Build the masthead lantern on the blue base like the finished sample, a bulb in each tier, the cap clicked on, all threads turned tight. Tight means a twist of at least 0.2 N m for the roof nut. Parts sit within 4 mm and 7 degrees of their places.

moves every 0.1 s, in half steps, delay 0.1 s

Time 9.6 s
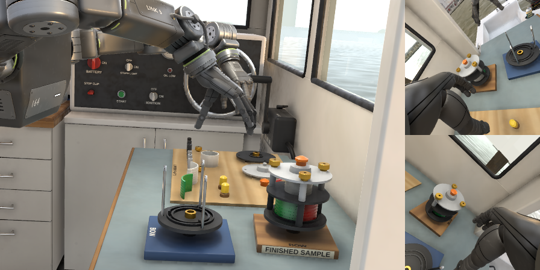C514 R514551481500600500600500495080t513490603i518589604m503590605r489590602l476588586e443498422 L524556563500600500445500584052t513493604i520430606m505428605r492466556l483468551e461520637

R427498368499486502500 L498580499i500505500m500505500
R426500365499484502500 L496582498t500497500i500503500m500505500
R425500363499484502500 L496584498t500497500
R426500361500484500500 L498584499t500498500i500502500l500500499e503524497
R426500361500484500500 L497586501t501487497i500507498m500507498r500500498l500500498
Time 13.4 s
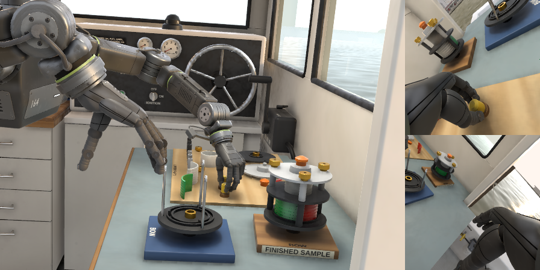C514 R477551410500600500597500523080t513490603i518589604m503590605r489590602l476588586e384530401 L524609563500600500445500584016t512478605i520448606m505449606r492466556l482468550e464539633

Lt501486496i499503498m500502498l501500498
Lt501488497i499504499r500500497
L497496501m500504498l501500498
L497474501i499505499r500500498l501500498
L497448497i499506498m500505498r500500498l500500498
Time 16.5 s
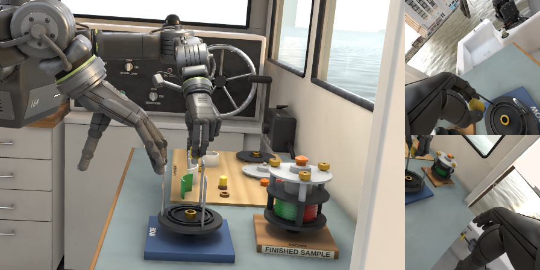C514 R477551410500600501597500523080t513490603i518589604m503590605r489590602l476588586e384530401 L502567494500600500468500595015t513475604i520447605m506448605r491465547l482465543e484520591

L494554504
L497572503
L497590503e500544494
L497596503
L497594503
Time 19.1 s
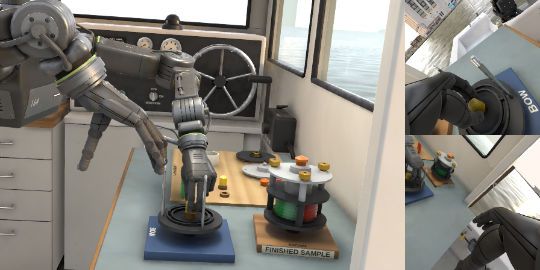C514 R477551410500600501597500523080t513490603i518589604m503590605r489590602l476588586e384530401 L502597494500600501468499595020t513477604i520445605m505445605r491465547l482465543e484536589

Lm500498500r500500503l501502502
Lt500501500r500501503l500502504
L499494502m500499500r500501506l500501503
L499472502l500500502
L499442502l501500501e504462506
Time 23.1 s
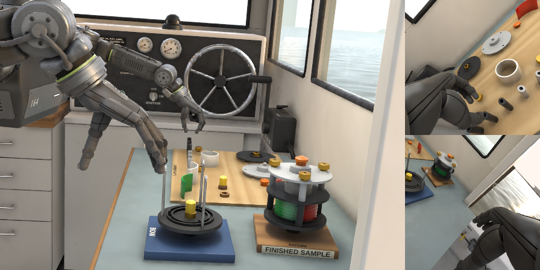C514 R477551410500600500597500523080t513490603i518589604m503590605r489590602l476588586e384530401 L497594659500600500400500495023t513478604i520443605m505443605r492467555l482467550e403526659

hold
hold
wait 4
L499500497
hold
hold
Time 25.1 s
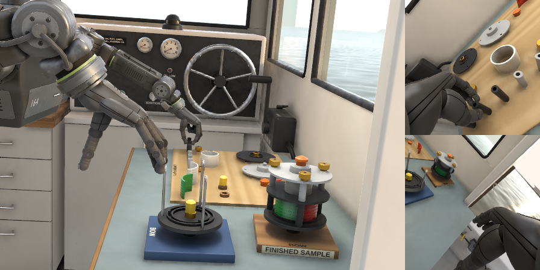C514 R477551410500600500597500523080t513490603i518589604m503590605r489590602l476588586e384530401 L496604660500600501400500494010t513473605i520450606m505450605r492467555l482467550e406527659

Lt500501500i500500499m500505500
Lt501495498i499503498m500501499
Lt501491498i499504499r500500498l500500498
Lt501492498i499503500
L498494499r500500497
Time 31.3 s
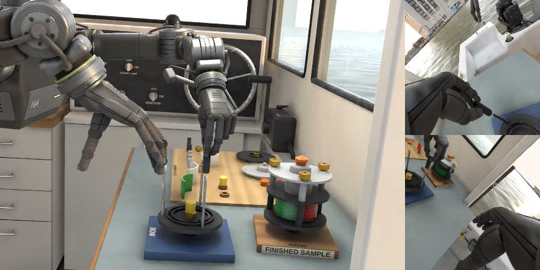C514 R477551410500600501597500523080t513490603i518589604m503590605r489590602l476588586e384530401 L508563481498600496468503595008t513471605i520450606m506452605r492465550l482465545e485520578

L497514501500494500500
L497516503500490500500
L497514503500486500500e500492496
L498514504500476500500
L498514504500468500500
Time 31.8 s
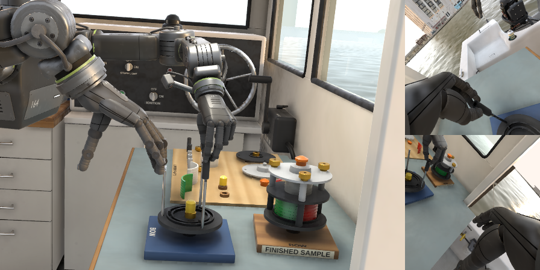C514 R477551410500600501597500523080t513490603i518589604m503590605r489590602l476588586e384530401 L508566481499600496463503593008t513471605i520450606m506452605r492465550l482465545e485520578

L497514503500462500500t500495498l500501500
L497510503501464498500
L497508503
Li499505498m500501499
L499504502500494500500t501494499m499502499
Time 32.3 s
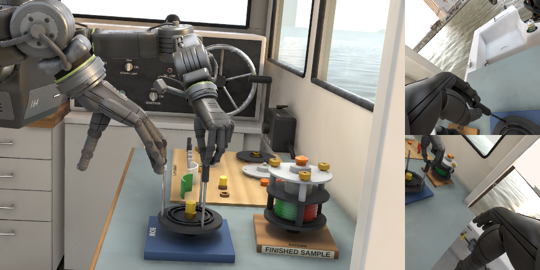C514 R477551410500600501597500523080t513490603i518589604m503590605r489590602l476588586e384530401 L508567481500600496445503583007t512471604i520451606m506452605r492465550l482466545e484518577

Lt502493498i499505498r500499499l500499499
hold
hold
hold
L498498504
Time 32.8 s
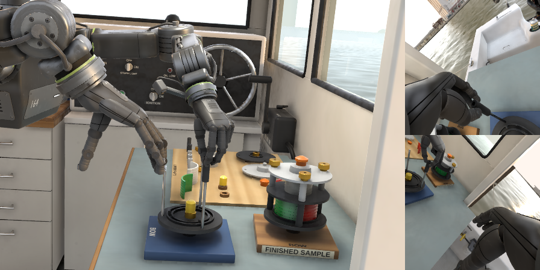C514 R477551410500600501597500523080t513490603i518589604m503590605r489590602l476588586e384530401 L508568481500600496443503582006t512471604i520451605m505453605r492464549l482465544e484518577

L497498501500504500500
L499498502500510500500
L499500502500516500500
L499502502500518500500
L498504504500520500500
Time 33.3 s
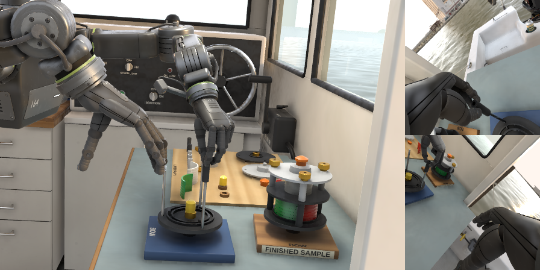C514 R477551410500600501597500523080t513490603i518589604m503590605r489590602l476588586e384530401 L508568481499600497448503586006t512471604i520451605m505453605r492464549l482465544e484518577

L497506503500522500500
L497506503500522500500
L498508504500522500500
L498504504498518499500
hold
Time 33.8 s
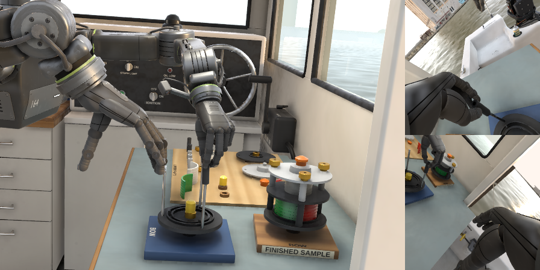C514 R477551410500600501597500523080t513490603i518589604m503590605r489590602l476588586e384530401 L508569481499600497459502591006t512471604i520450605m505453605r492464549l482465544e485520578

hold
Lt502494499i499507498r499500499
L497498501500502500500
hold
hold
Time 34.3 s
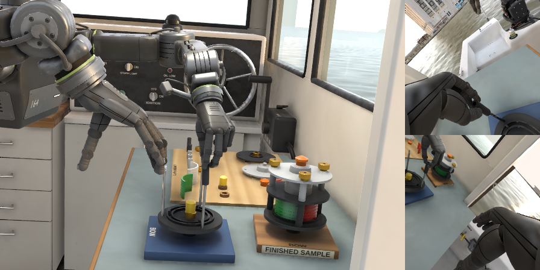C514 R477551410500600501597500523080t513490603i518589604m503590605r489590602l476588586e384530401 L508569481499600496463503593006t512471604i521451606m505453604r491464548l482465544e485521578

hold
hold
L497526503e500506494
Re502504501 L497556503
L498582504
L498596504
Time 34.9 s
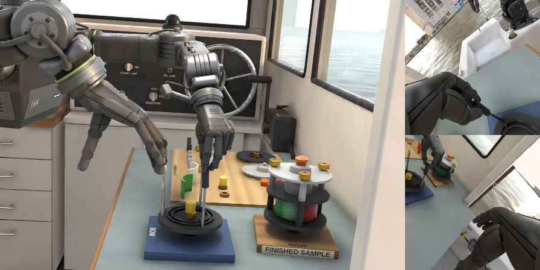C514 R477551410500600500597500523080t513490603i518589604m503590605r489590602l476588586e384530401 L508573481499600497463503593006t512471604i521451606m505453605r491464548l482465544e485524578

L497594503
L497586503
L497566503
L497548503
hold
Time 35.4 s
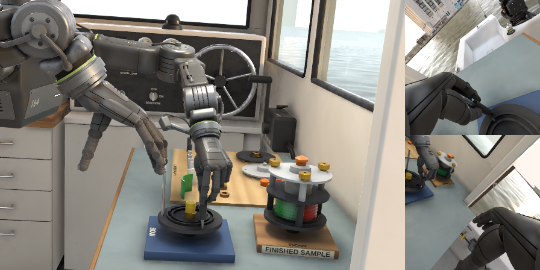C514 R477551410500600500597500523080t513490603i518589604m503590605r489590602l476588586e384530401 L508589481499600497463503593006t512471604i521451606m504453605r491464548l482465544e484532577

L497512503
hold
hold
hold
hold
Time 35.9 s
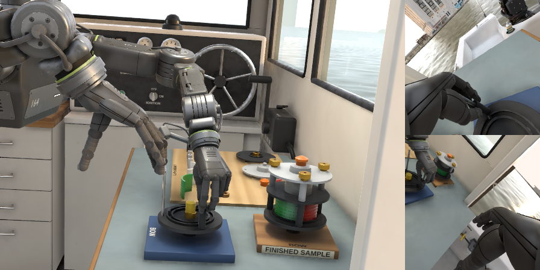C514 R477551410500600501597500523080t513490603i518589604m503590605r489590602l476588586e384530401 L508592481499600496463503593006t512471604i521451606m504453605r491464548l482465544e484533576

Lt501497499i499503499m501500500
Lt501500500i500501500m500501500
Lt500501500i500499500m500499500
Lt500502500i500498500m499498500
Lt500502500i500498500m500497500
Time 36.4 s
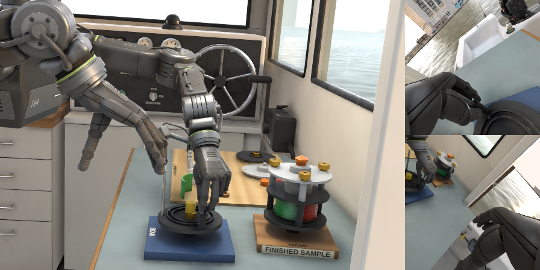C514 R477551410500600501597500523080t513490603i518589604m503590605r489590602l476588586e384530401 L508592481499600496463503593008t512472604i521450606m505452605r491464548l482465544e484533576

Lt500503500i500497500m500497500
Lt501503500i500495500m500495500r500501502l500501502
Lm500496500r500502503l500501503
Li499498500m501497500r501502503l500500503
Lr501502503l500500503
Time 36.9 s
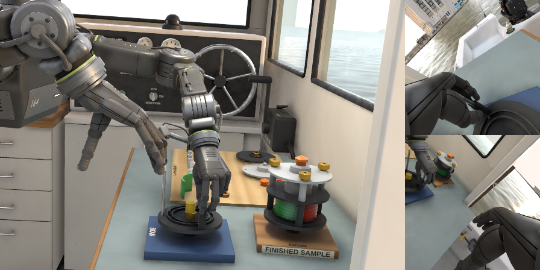C514 R477551410500600501597500523080t513490603i518589604m503590605r489590602l476588586e384530401 L508592481499600496463503593017t512476604i521445606m504447605r491465550l481466546e484533576

L498484504
L498460504m500499500r500499504l501501503
L499428502
L497400501e506444502
L498386506500498500500e502436510
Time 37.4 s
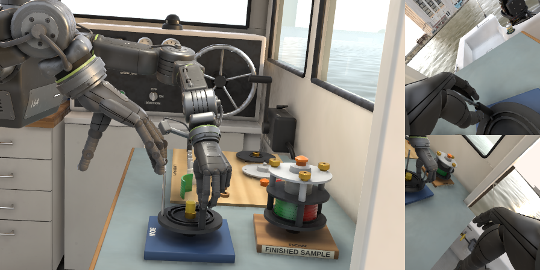C514 R477551410500600501597500523080t513490603i518589604m503590605r489590602l476588586e384530401 L508586481499600496463503593018t512476604i520445606m505445605r492466555l482467550e485529577

Re504500500 L498386514500496500500e501434513
L505398539500492500500t500502500i500498500m500499500
L511420576500486500500
L519442610500480500500
L523464637502474501500
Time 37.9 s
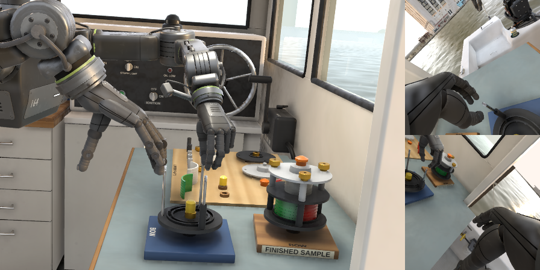C514 R477551410500600501597500523080t513490603i518589604m503590605r489590602l476588586e384531401 L509568485499600496460503592021t512477604i520444606m505444605r492466555l482467550e485520582

L522482650502472501500e478482625
L521494658502470501500e469490630
L518504659502470501500e460494631
L513510660502468501500e453498623
L511516661502466501500
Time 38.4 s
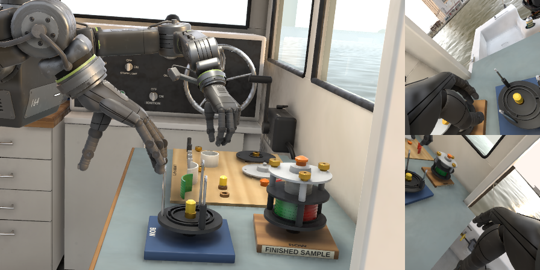C514 R477551410500600501597500523080t513490603i518589604m503590605r489590602l476588586e384530401 L513564512500600497444503583022t512478604i520443606m505444605r492466555l482467550e481516606

L507518659502466501500
L505520660502464501500
L502522661502464501500
L497526662502464501500e416514603
L496528661502464501500
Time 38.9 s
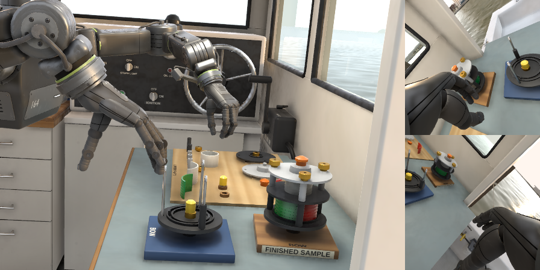C514 R477551410500600501597500523080t513490603i518589604m503590605r489590602l476588586e384531401 L515568544501600497426502567022t512478604i520443606m505444605r492466555l482467550e466519632

L492530659502464501500
L489530656502462501500
L485530656504462502500
L483532655504462502500
L479532654502464501500
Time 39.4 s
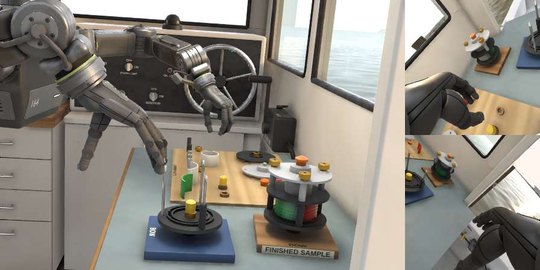C514 R477551410500600501597500523080t513490603i518589604m503590605r489590602l476588586e384531401 L514573571501600498413502550022t512478604i520443606m505444605r492466555l482467550e451522646

L476532655502464501500
L473534653502464501500
L471534653502464501500
L467536651502466501500
L465538650502466501500
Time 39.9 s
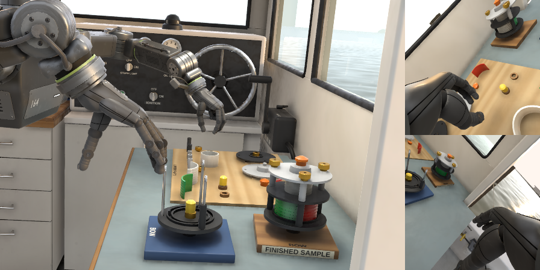C514 R477551410500600501597500523080t513490603i518589604m503590605r489590602l476588586e384531401 L510579600501600499404501528022t512478604i520443606m505444605r492466555l482467550e430526655

L461538651502468501500
L457540649502468501500
Re499500502 L455540648502470501500e415508506
L453542643502472501500
L457542629502476501500
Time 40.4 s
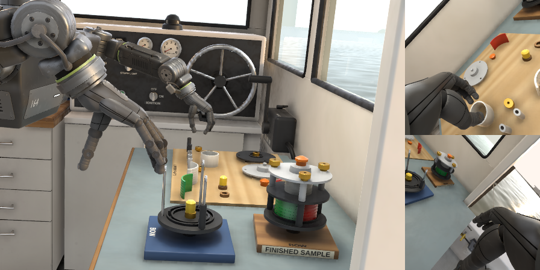C514 R477551410500600501597500523080t513490603i518589604m503590605r489590602l476588586e385531401 L503587631500600499400501505022t512478604i520443606m505444605r492466555l482467550e409527659

L462542607502480501500
L469532578502486501500
L481520546
hold
hold
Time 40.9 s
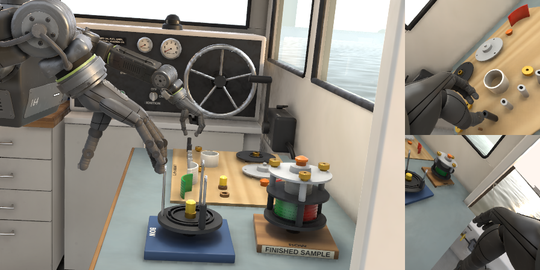C514 R477551410500600500597500523080t513490603i518589604m503590605r489590602l476588586e385531401 L497593647500600500400500495022t512478604i520443606m505444605r492466555l482467550e403527659

hold
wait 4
L497498497
hold
hold
L498500499
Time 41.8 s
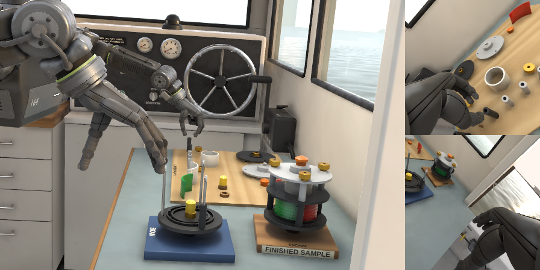C514 R477551410500600500597500523080t513490603i518589604m503590605r489590602l476588586e385531401 L497594648500600500400500494022t512478604i520443606m505444605r492466555l482467550e403527659

hold
hold
L499516502
L501532503
L500544504
L499546502t500497500i500504500m500502500
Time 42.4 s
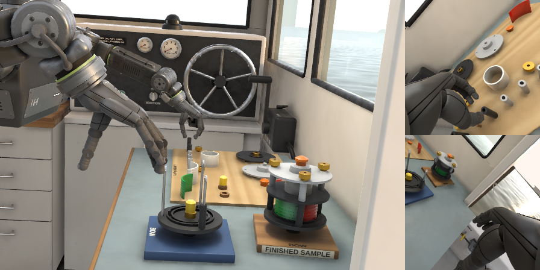C514 R477551410500600500597500523080t513490603i518589604m503590605r489590602l476588586e385531401 L497597648500600500400500494022t512478604i520443606m505444605r492466555l482467550e405527659

L499542502t500495500i500506500m500505500
L497536501i500507499
L498524499t500495500i500507499m500505500
L497514501t500496500i500506500m500505500
Lt500498500m500505500
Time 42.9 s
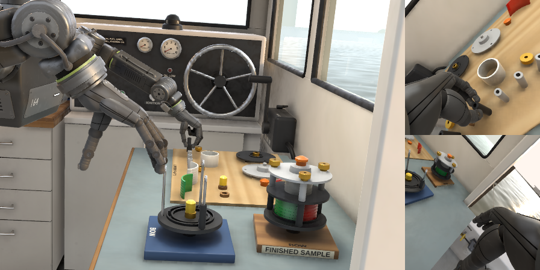C514 R477551410500600500597500523080t513490603i518589604m503590605r489590602l476588586e385531401 L497604648500600500400500494010t512473605i520451605m505449605r492466555l482467550e407527659

Lt500501500i500499500m500505500
Lt501496499i499503499m500501500
Lt501490497i499504498m500501498r500500498l500500498
Lt501491498m500500499
Lt501493498r500500497
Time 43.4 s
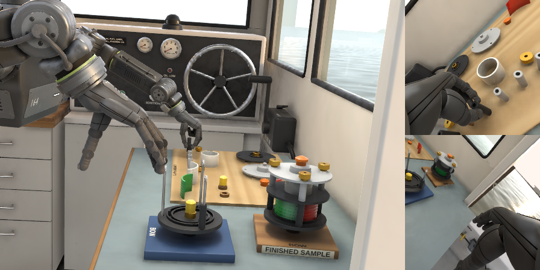C514 R477551410500600500597500523080t513490603i518589604m503590605r489590602l476588586e385531401 L497604648500600500400500494008t512472605i520452606m505452605r492466555l482467549e408527659

L498496499l500500498
L498476499m500502499r500500498
L499454497r500500498l500500498
L505438483500502500500m500503499
L513434464500506500500r500499498l500499498
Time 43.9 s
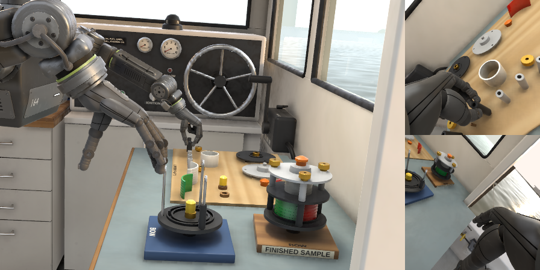C514 R477551410500600500597500523080t513490603i518589604m503590605r489590602l476588586e385531401 L497601648500600500400500494008t512472604i520452606m505451605r492466551l482467547e407527659

L525436430500514500500
L536438403500520500500t501493498
L543442381500524500500
L545444371498526499500i499505499
L542448364498528499500r499500499
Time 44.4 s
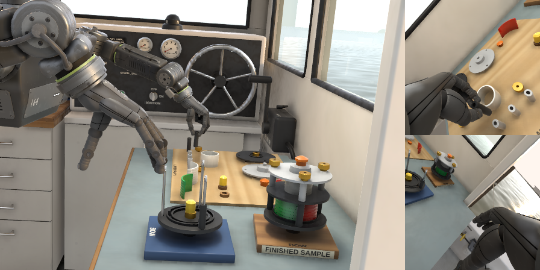C514 R477551410500600500597500523080t513490603i518589604m503590605r489590602l476588586e385531401 L503589633500600500400500504008t512472604i520452606m505452605r492465550l482466545e410527659

L539450360498530499500t501492498l500500499
L535452359500532500500
L532454357500534500500i499505498r500499499
L528456356500534500500
Re501500498 L524456354498534499500e598484467
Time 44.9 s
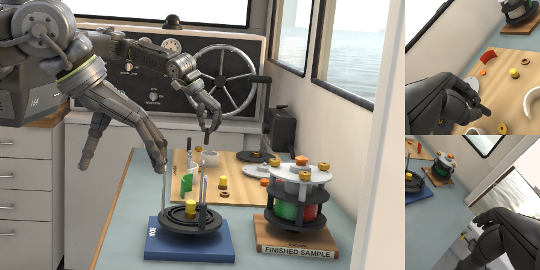C514 R477551410500600500597500523080t513490603i518589604m503590605r489590602l476588586e385531401 L511579604500600500403500526008t512472604i520452606m505451605r491464548l482466544e429526656

L520458354498534499500e601480462
L516458353498536499500e603472452
L512460353500536500500e600472448
L508460352500536500500
L503462352500536500500
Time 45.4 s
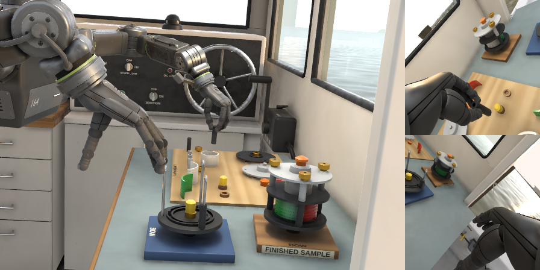C514 R477551410500600500597500523080t513490603i518589604m503590605r489590602l476588586e384531401 L515572577500600500412500547008t512472604i520452606m505451605r491464548l482466544e448521647

L499464352498534499500
L495464352498534499500
L491466351498534499500
L486468351498534499500e582478407
L482470352498532499500e576474402
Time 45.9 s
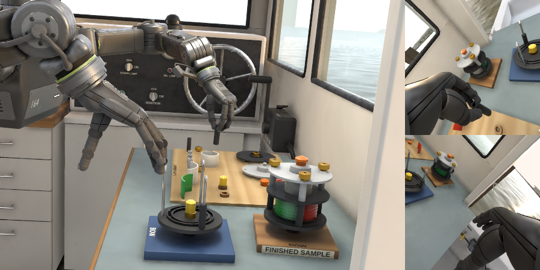C514 R477551410500600500597500523080t513490603i518589604m503590605r489590602l476588586e384531401 L515566551500600500423500564008t512472604i520452606m505451605r491464548l482466544e462518636

L477472352498530499500t503492498m499503498
L473474352498530499500
L469478352498528499500
L468484359498526499500
L470496381498522499500
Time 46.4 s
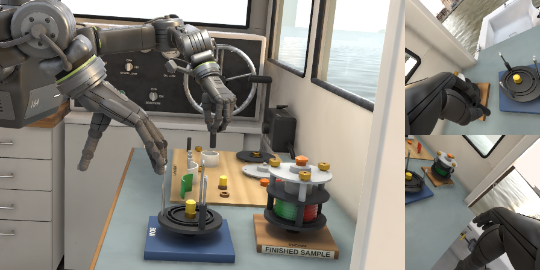C514 R477551410500600500597500523080t513490603i518589604m503590605r489590602l476588586e384531401 L511561523500600500437500578007t513471604i520451606m505452604r491464548l482466544e476514616

L473506409498516499500e527498425
L482510445
hold
L495502491t501493498i499506498m501501500
hold
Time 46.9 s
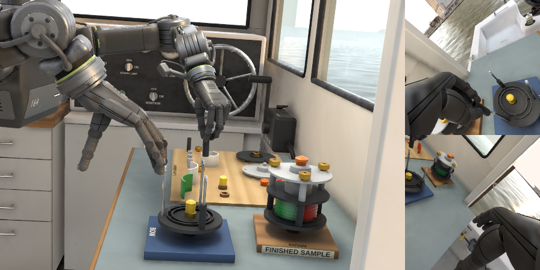C514 R477551410500600501597500523080t513490603i518589604m503590605r489590602l476588586e384531401 L507562508500600500444500583007t513471604i520451606m504453604r491464548l482466544e481513602

hold
hold
hold
hold
L498498506
hold
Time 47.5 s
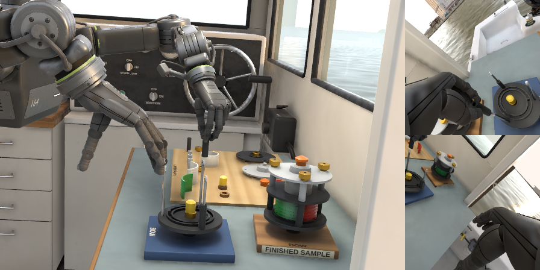C514 R477551410500600501597500523080t513490603i518589604m503590605r489590602l476588586e384531401 L507562508500600500444500583007t512471604i521452606m506452605r491464548l482466544e481514602

hold
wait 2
L497500503498502499500
L494500504496502500500
L493504506493500501500
L494508504
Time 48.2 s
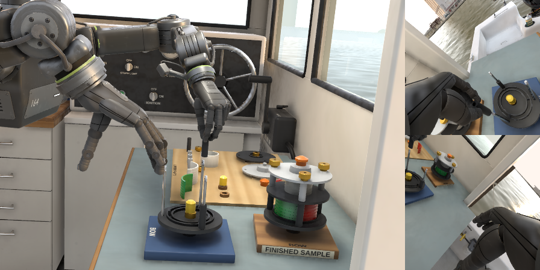C514 R477551410500600501597500523080t513490603i518589604m503590605r489590602l476588586e384531401 L507562508500600499445501583007t512471604i521452606m506452605r491464548l482466544e481514603

L496512505496500500500
L497514503498504499500
L497514501500508500500
L497514501500510500500
L497516501500514500500
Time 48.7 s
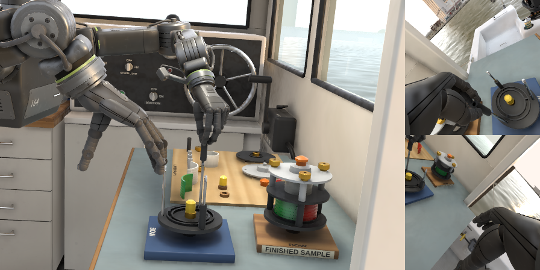C514 R477551410500600501597500523080t513490603i518589604m503590605r489590602l476588586e384531401 L507565508500600497447503585007t512471604i521452606m506452605r491464548l482466544e481516604

L498516504500524500500
L498514504500532500500
L498512504500538500500
L499510502498536499500
L499508502498526499500i498507497
